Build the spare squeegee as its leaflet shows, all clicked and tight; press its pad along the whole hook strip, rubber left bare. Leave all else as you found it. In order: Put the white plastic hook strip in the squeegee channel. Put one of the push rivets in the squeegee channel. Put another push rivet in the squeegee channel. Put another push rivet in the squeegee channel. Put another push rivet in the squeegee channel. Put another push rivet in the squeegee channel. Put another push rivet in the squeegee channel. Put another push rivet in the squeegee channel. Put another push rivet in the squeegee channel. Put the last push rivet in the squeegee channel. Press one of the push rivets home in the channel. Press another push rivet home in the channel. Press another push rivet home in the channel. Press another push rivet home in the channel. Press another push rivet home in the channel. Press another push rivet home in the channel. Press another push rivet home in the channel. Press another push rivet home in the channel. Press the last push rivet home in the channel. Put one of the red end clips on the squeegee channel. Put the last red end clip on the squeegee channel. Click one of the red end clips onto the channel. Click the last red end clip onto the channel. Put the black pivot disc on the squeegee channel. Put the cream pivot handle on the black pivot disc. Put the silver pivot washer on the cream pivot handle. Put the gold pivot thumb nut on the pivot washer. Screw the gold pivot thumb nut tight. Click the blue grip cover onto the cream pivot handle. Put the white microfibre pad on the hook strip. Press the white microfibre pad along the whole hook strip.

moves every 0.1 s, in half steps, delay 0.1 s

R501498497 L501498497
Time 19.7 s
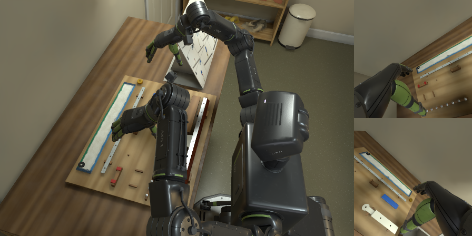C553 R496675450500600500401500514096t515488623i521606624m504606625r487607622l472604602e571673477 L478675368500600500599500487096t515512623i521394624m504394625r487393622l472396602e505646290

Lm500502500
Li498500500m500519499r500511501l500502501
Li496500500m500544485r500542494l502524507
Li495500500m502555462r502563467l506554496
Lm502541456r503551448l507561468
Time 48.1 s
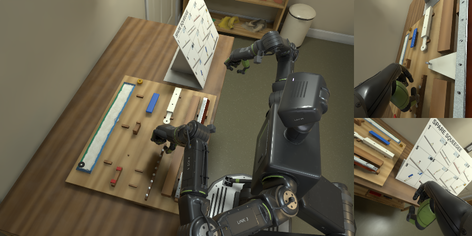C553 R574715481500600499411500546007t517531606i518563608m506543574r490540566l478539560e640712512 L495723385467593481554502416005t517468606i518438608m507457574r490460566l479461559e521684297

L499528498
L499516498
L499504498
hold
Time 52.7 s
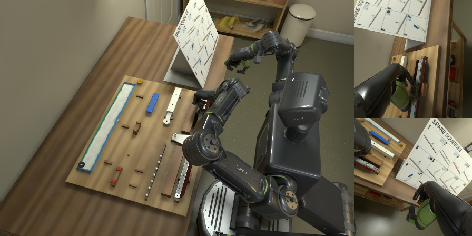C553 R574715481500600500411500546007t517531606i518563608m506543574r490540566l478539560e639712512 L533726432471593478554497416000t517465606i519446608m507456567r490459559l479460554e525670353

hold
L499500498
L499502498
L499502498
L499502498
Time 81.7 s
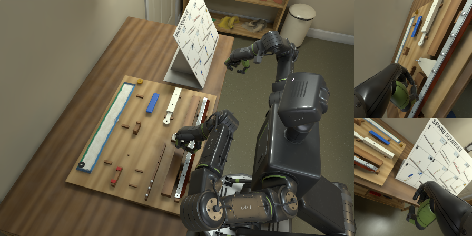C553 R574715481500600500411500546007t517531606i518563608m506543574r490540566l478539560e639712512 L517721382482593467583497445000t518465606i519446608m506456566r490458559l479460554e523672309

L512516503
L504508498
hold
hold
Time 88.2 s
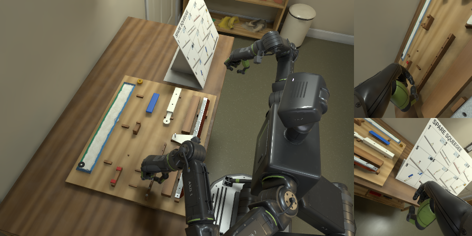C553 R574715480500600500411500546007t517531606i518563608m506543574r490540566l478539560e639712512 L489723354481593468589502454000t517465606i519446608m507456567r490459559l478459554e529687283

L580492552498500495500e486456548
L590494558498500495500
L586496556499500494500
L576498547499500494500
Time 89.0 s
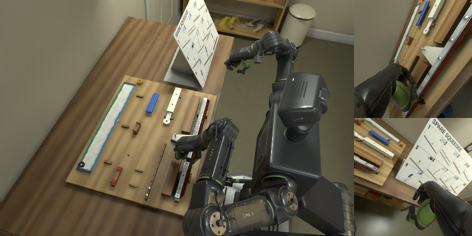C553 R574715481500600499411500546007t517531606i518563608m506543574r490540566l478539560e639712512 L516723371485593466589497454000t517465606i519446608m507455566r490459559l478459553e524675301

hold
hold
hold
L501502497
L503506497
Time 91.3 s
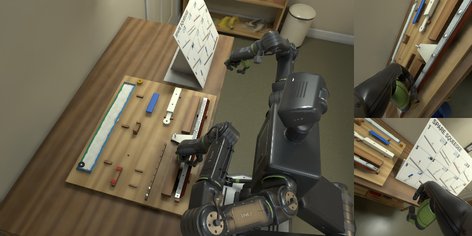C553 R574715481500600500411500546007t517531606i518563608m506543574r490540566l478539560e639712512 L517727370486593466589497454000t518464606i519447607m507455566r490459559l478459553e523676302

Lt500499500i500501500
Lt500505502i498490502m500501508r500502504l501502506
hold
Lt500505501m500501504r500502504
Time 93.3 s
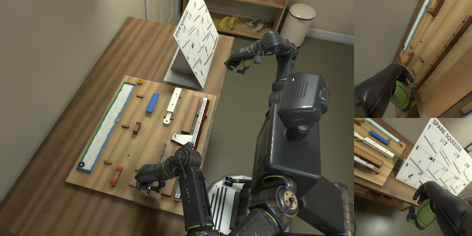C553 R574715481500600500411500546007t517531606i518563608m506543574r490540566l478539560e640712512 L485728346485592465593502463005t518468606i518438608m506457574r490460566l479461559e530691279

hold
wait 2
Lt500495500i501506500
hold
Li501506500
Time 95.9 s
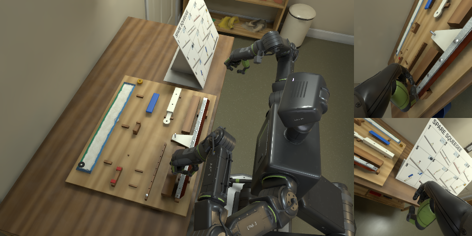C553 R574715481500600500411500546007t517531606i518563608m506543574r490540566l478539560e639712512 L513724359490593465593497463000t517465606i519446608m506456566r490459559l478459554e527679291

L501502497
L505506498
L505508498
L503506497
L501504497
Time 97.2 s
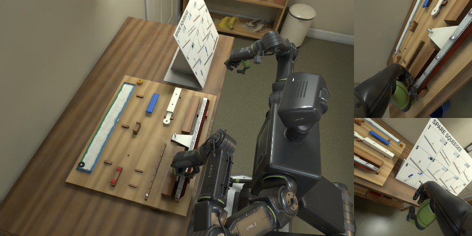C553 R574715481500600500411500546007t517531606i518563608m506543574r490540566l478539560e639712512 L514726358490593465593497463000t517465606i519446608m506456566r490459559l478459554e527680290

Lt501498499
L499500498
hold
Lt500498500
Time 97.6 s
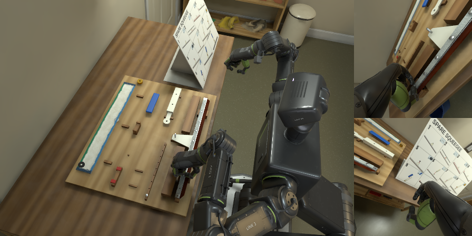C553 R574715481500600500411500546007t517531606i518563608m506543574r490540566l478539560e639712512 L514727358490593465593497463000t518465606i519446608m506456566r490459559l478459554e527680290

Lt500499500i500501500
Lt500501500i500499500
Lt500504501i500496500
Lt500505501i500495500
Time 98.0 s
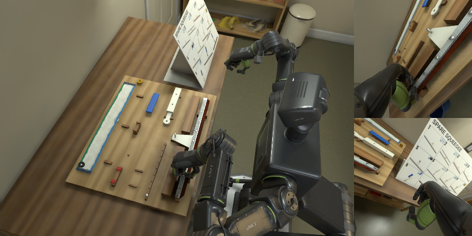C553 R574715481500600500411500546007t517531606i518563608m506543574r490540566l478539560e639712512 L514727358490593465593497463000t518466606i519446608m506456566r490459559l478459554e527680290

Lt500501499i499493500m500501503r500500502l500501502
Lt500499499m500501505r500502503l500501504
Li499497500m500500506r500502504
L499496498l501501503
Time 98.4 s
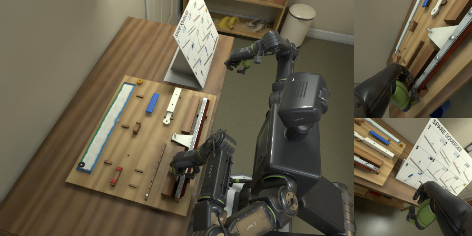C553 R574715481500600500411500546007t517531606i518563608m506543574r490540566l478539560e639712512 L514727358490593465593497463005t518468606i519439608m506457570r490460562l478460556e527680290

L497482497m500500502r500500502l501501502
L489470494500498500500m500500502r500500502
L463476477499496503500l500500501
L436488461500494504500r500499501
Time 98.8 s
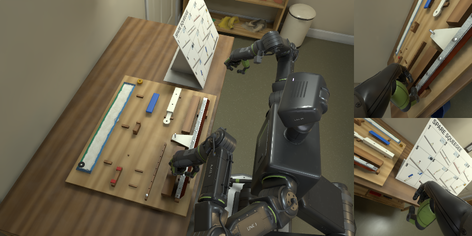C553 R574715481500600500411500546007t517531606i518563608m506543574r490540566l478539560e639712512 L512723357490593465593497464005t518468606i518438608m506457574r490461565l479461559e528680288

L418498449500492504500r500499501
L410502446500492504500e517530460
L413504447500492504500e518526466
L419504451501492506500
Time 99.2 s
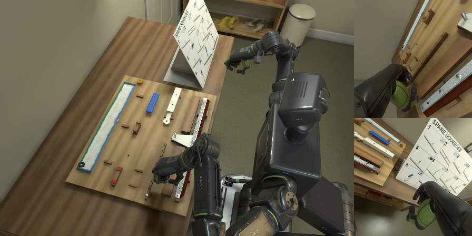C553 R574715480500600500411500546007t517531606i518563608m506543574r490540566l478539560e640712512 L497722348489593464595499469005t518468606i518438608m506456574r490460566l478461559e531685282

L440510463500494504500
L461518476500496504500
L480524489
L494526496
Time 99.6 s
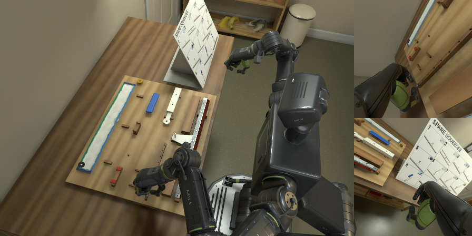C553 R574715480500600500411500546007t517531606i518563608m506543574r490540566l478539560e639712512 L484725340489592464596501473005t518468606i518438608m506456574r490460566l478461559e532690277

L500516500500500500500
hold
L498500501
hold
L500500500
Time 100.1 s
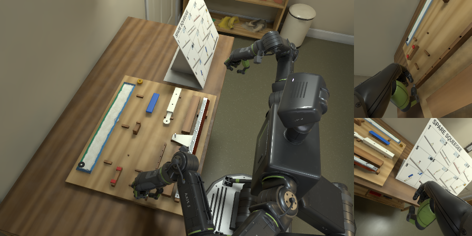C553 R574715480500600500411500546007t517531606i518563608m506543574r490540566l478539560e639712512 L483728340488592464596502473005t518468606i518438608m506456574r490460566l478461559e532692277

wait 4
L500500500t500495500i500505500
hold
Li501505500
Li501505500
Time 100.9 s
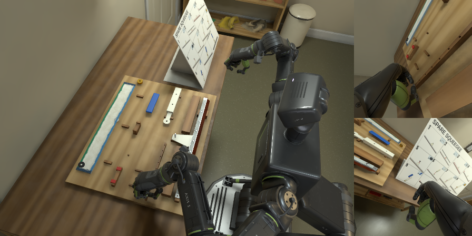C553 R574715480500600500411500546007t517531606i518563608m506543574r490540566l478539560e639712512 L483728340488592464596502473000t518464606i518443608m506456574r490460566l478461559e532692277

Lt500504500i501505500
Lt500503500i499500500
Lt500500499i500501499m500500499r500500499
L500500500t500498499i500502498m500500497r500500497l501500497
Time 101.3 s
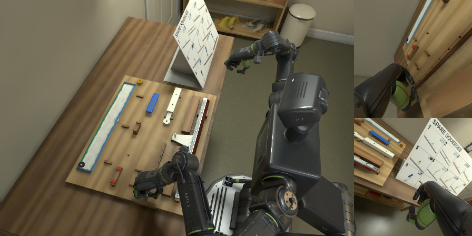C553 R574715481500600500411500546007t517531606i518563608m506543574r490540566l478539560e639712512 L483728340488592464596502473000t518466606i519445608m506456574r490460566l478461559e532692277

Lt500497499
Lt500497499i500503499m500500497r500500497
Lt500498499m500500497r500500497l500500498
Li500502499m500500497r500499498l500499498
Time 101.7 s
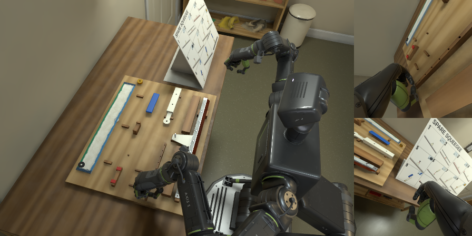C553 R574715480500600500411500546007t517531606i518563608m506543574r490540566l478539560e639712512 L483728340488592464596502473000t518465606i519445608m506456571r490460562l479461557e532691277

L499496498
L499490498
L500480500
L503472501
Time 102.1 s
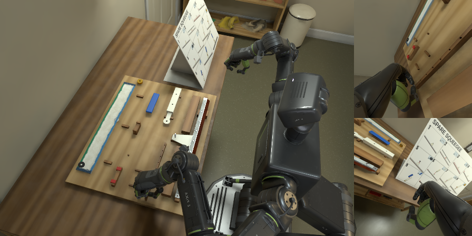C553 R574715480500600500411500546007t517531606i518563608m506543574r490540566l478539560e639712512 L483726340488592464596502473000t518465606i519445608m506456568r490459561l479460555e532691277

L520472504
L547480512501500497500
L572486518499500494500e503476507
L585490523499500494500e501470513
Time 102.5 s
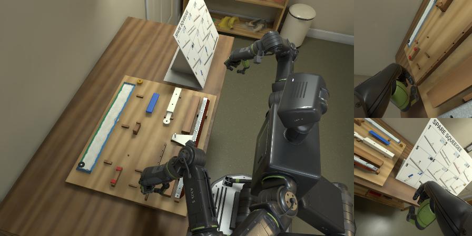C553 R574715480500600500411500546007t517531606i518563608m506543574r490540566l478539560e639712512 L492722342490593464596500473000t518465606i519445608m506456568r490459561l479460555e533687278

L582496522499500494500e499472513
L570500519499500494500
L551506512
L528514505500500496500t500497499i500503499
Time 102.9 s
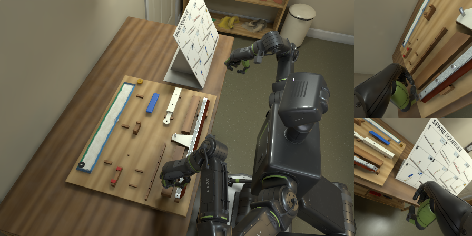C553 R574715481500600500411500546007t517531606i518563608m506543574r490540566l478539560e640712512 L507721346492593464596498473000t518465606i519445608m506456568r490459561l479460555e533683280

L512516501m500500499r500499499
Lt500498499
hold
L499500498
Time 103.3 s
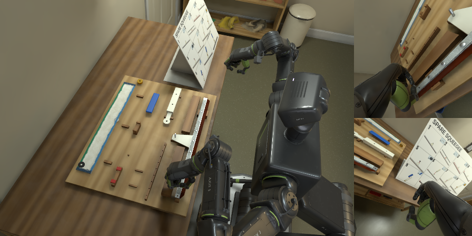C553 R574715480500600500411500546007t517531606i518563608m506543574r490540566l478539560e640712512 L509724347493593464596496473000t517465606i519446608m506456567r490458560l479460555e532683281

hold
L501502497
L504504498
L504506500
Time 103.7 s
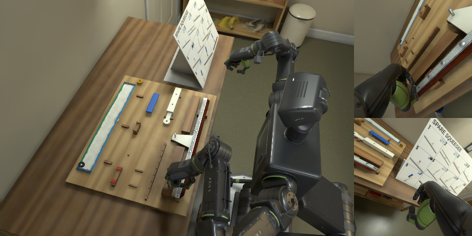C553 R574715481500600500411500546007t517531606i518563608m506543574r490540566l478539560e640712512 L510724346494593464596496473000t517465606i519446608m506456567r490458560l479460555e532683281

L504506500
L504506498
hold
L499502498
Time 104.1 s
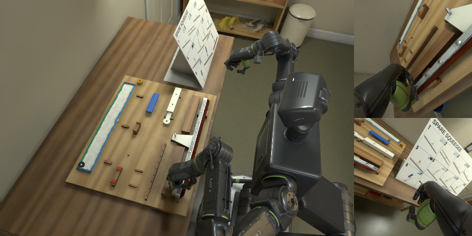C553 R574715481500600500411500546007t517531606i518563608m506543574r490540566l478539560e640712512 L511726346494593464596496473000t517465606i519446608m506456567r490458560l479460555e532684281

L497504499
hold
L500502500
L500502500
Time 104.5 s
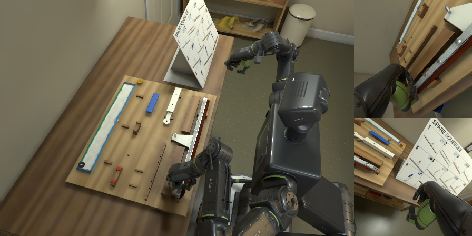C553 R574715481500600500411500546007t517531606i518563608m506543574r490540566l478539560e640712512 L511726347494593464596496473000t517465606i519446608m506456567r490458560l479460555e532684281

hold
L499502498
L499502498
hold
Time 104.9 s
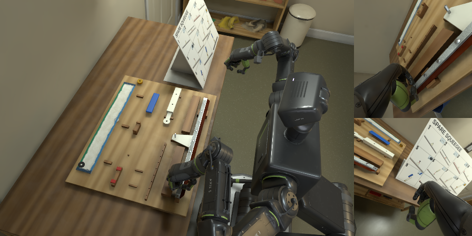C553 R574715481500600500411500546007t517531606i518563608m506543574r490540566l478539560e640712512 L511727346494593464596496473000t517465606i519446608m506456567r490458560l479460555e532684281

hold
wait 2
L497500499
hold
hold
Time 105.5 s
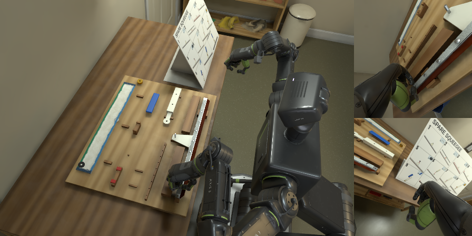C553 R574715481500600500411500546007t517531606i518563608m506543574r490540566l478539560e640712512 L511727346494593464596496473000t517465606i519446608m506456567r490458560l479460555e532684281

hold
Rt500505500i500495500 Lt500499499i500501499
Lt500499500i500501500
Ri501495500 Lt500502500i500498500
Ri501495500 Lt500505501i499495500
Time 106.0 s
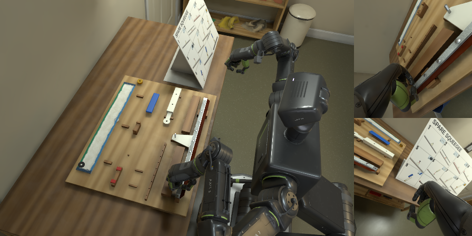C553 R574715481500600500411500546001t517535606i518559608m506543574r490540566l478539560e640712512 L511727346494593464596496473000t517465606i519446608m506456567r490458560l479460555e532684281

Rt500501500i501495500 Lt500505500i499494500
Rt500496500i500495500 Lt500501500i499494500m500500502r500500502l500500502
Rt500497500 Lm500501504l500501504
Rt500503498i500497498m500500499r500500499l501500499
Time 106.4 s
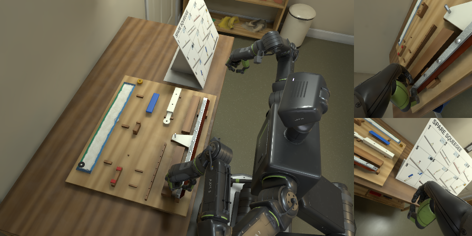C553 R574715481500600500411500546000t517534606i519554608m506544574r490540566l478539560e640712512 L511727346494593464596496473006t517469606i518439608m506456568r490458561l479460556e532684281

Rt500504500i500498500m499500500r501500500l501500500 Lm500501503r499500502
Ri500498500m499500500r500500501 Lm500500502l500500501
Rt500503501m500500501r500500501 Lm500500502r500500502
Rt500504501 Lm500499502
R492500493t500504500 L499494498502500499500r500500501l501500501
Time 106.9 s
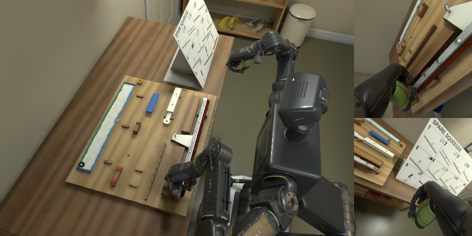C553 R574715481500600500411500546000t517538606i519552608m506543574r490540566l479539560e640712512 L511727346494593464596496473005t517468606i518438608m506457573r490458564l478461559e532684281

R481500478500496500500t500501499 L499484498504500500500r500501501
R464500459500492500500t501502498i501496498m500500497r500500497l500500498 L499482498514504496500
R449502440500488500500l500500497 L498490496527510492500r500501501
R436502426500484500500m500500497r500500497 L497500493534514489500r500501501
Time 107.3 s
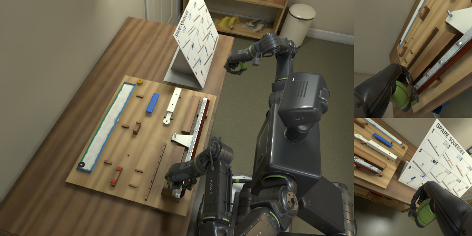C553 R570715476500600499410500543000t517540606i519552608m506543574r490540566l479539559e636708512 L511724347494595468596496472005t517468606i518438608m506457574r490459565l479461560e533685279

R430502417500484500500t500502499m500500497r500500497l500501498e429420497 L496502491537514490500
R427502416500484500500r500501498l500501498e423416489 L498502495533512490500
R427502416498484501500i500498499m500500498r500501498 L498502496524508494500
R428504418498482501500 L499500498514504496500
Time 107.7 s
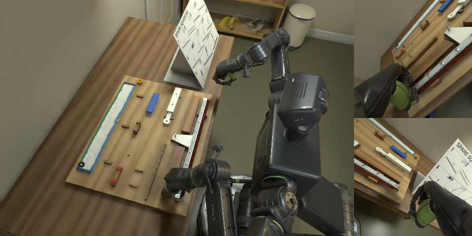C553 R556716459501600500405501533000t518539606i520551608m506543570r490540562l479540556e621691512 L511725346500600493592498462005t517468606i518438608m506457574r490460566l479461560e543696267

R428504418499482503500 L500500500
R430504417499484503500t500502499e410446459
R432504417498484501500e412452454
R440508411498486501500e411460448
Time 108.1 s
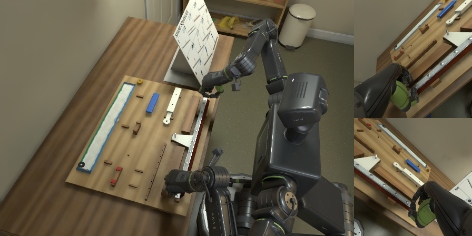C553 R539717439501600500402501519000t517539606i519551608m506543569r490541561l479540555e595675502 L511725346501600499592498460005t517468606i518438608m506457574r490460566l479461560e545698264

R453518405499490503500i500499499e411464439
R466524405t500501499e417466432
R477526409e426470428
R486524425
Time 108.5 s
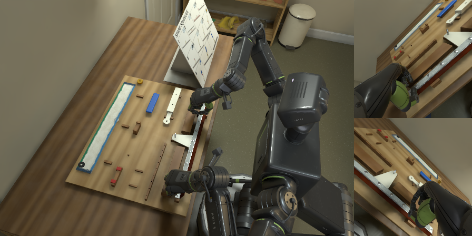C553 R530721421501600500401501513000t517539606i519551608m506543569r490541561l479540555e581669491 L511725346501600499592498460005t517468606i518438608m506457574r490460566l479461560e545698264

R492516449
R497508473
R500502489
hold
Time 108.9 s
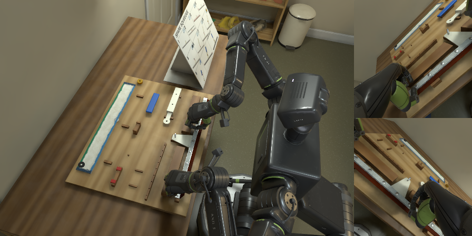C553 R528725409500600500401500513000t517539606i519551608m506543569r490541561l479540555e572666480 L511725346501600499592498460005t517468606i518438608m506457574r490460566l479461560e545698264

hold
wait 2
R502500504
R502500505 L503498503
R502498505t500502499i500498499 L504498505
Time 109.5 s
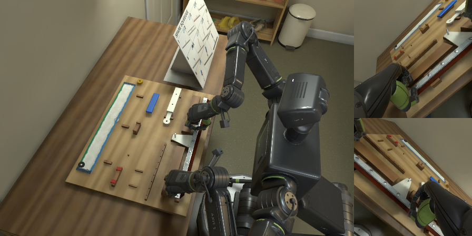C553 R528725409500600500401500513000t517539606i519551608m506543569r490541561l479540555e571666480 L511725346501600499592498460005t517468606i518438608m506457574r490460566l479461560e545698264

R502498505
hold
hold
Lt500497500i500504500
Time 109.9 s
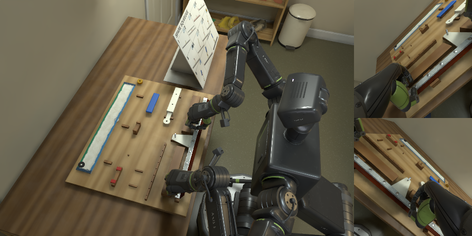C553 R528725409500600500401500513000t517539606i519551608m506543569r490541561l479540555e572666481 L511725347501600499592498460005t517468606i518438608m506457574r490460566l479461560e545698265

Rt501502499 Lt500495500i501505500
Li501505500
Li501505500
Li500505500
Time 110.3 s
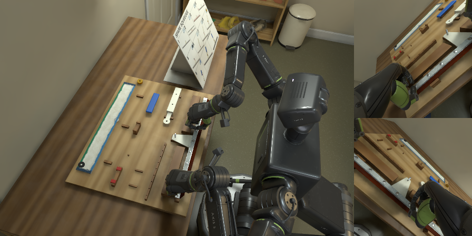C553 R528725409500600500401500513000t518539606i519551608m506543569r490541561l479540555e572666481 L511725347501600499592498460000t517463606i519443608m506457574r490460566l479461560e545698265

Lt500499500i500505500
Lt500502500i500502499
Lt501496497i501506496m500500499r500500498l500500498
Lt501489494i502511493m500500497r500500497l500500497
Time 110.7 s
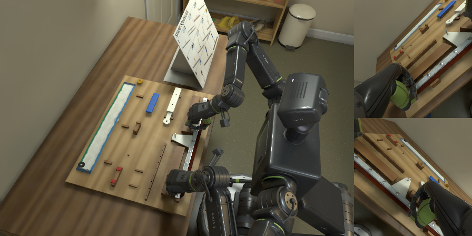C553 R528725409500600500401500513000t518539606i519551608m506543569r490541561l479540555e572666481 L511725347501600499592498460000t517463606i519448607m507457574r490460566l479461560e545698265

R500500500 L501500502t502485491i503513491m500500497r500500497
R500502500 L501502502501502502500t502490495i502509495m500500497r500500497l501499497
R500506500 L501506502t501494498i501505498m500500497r500500497
R501510502 L501508502t500499500i500501500m500500497r500500497l501499498
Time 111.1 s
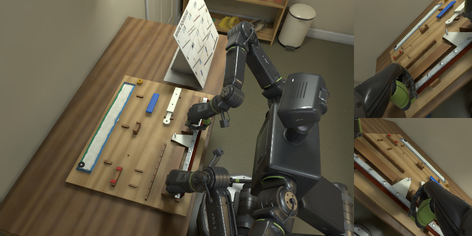C553 R528726409500600500401500513000t518539606i519551608m506543569r490541561l479540555e571666480 L511726347501600500591499460000t518461605i520451606m507457570r490460562l479460556e545698264

R501514502 L501512502i499500500m500500497r500500497l500500498
R502516504 L501514502t500500499i499500500m500500497r500499498l500500498
R502516504 L501516502m500499499
R502520504t501506497i501495497 L501520502499500498500t501495498i501504498r500499501l500500501
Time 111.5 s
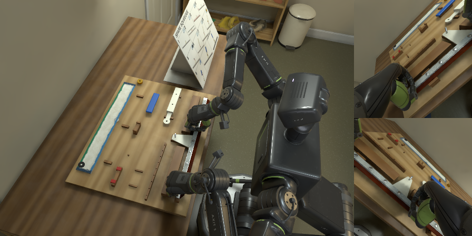C553 R528728409499600499401499513000t518539605i519551607m506543569r490541561l479540555e570667480 L511728347500600500591500460000t517461605i520450606m507457566r490460559l479460554e546699264

R501522502t501512494i502489494m500501499r500501499l500500499 L501520502t502489495i502509495r499499501l500500501
R501518502t502515492i503486492m500500497r500501498l500501498 L503516501t502485493i502512493m500500499r499499499l500499499
R501510502t502515493r500501497 L503508501m500500498
R501500502m500500497l500501498 L503498501m500500497r500499498l500499498
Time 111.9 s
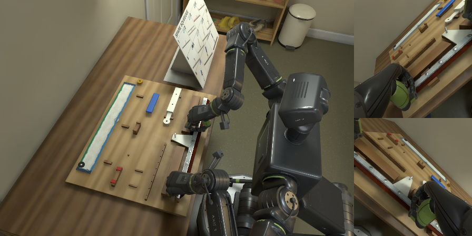C553 R528728409499600499401499513000t517540604i520550606m507544566r490542559l478541553e570668480 L511728347500600500591500460000t517460604i520450606m507456566r490458558l478459553e546700264

R501492502m500501497r500501497l500501498 L500490500i503513493r500499498l500499498
R502484504 L501482502m500499498
R507484521t503515491m500501498 L507482521
R513490544t503516491e535506539 L513490544t503485491i503513491r500499499e469466529
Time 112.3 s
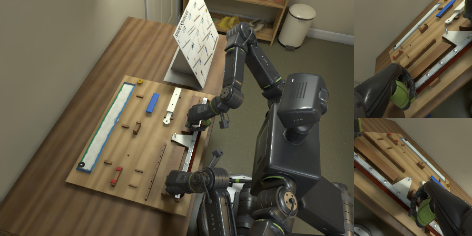C553 R528726409500600500401500513000t517540606i519550607m507545564r490543556l478542551e571667480 L511726347501600500591499460000t517460606i519450607m507455563r490458557l478458551e545699264

R512496541e531506534 L512498541
R506498519
R501500502i503487491
Rt503515491i503488491r499500500
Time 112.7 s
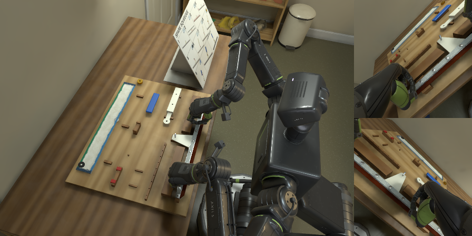C553 R530726416500600499401500513000t517541606i519550608m507545563r490543556l478542551e576668486 L513726353501600499591499460000t517460606i519450607m507455563r490457556l478458551e541694269

Rt502513492i502489492m500500499r499501499l500500499 Lt502490494i502509494m500499498r500499498l500499498
Rt501508495i501494495m500501497r500501498l500501498 Lt501495497i501504497m500499497
Rt501503498i501498498r500501498 Lt501500499i501500499
Rt500500498i499500499m500500501r500500499l501500500 Lm500501502r500501501l501501501
